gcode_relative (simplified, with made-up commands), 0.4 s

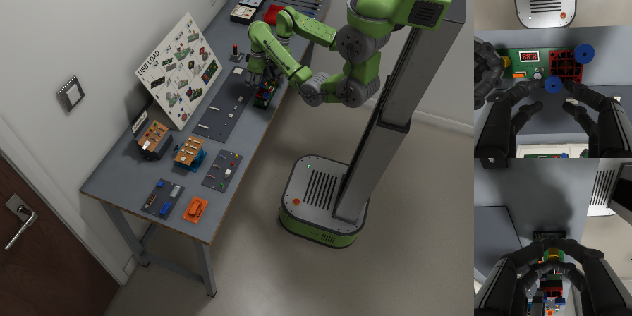R 389 -73 904, 2 35 -94, -100 3 -1, 0, tips 18 -7 146, 18 6 146, -18 6 145, -18 -7 145. L 439 30 933, 0 0 -100, 9 100 0, 30, tips 19 23 147, 18 -23 147, -18 -22 146, -18 23 146. Base. Camera 87 1127 1997, 22 -54 -81, -93 -37 -1

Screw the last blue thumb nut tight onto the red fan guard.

T2 G91 G1 X-6.7 Y12.8 Z0.4 A-0.1 B0.0 C48.6 S30.5
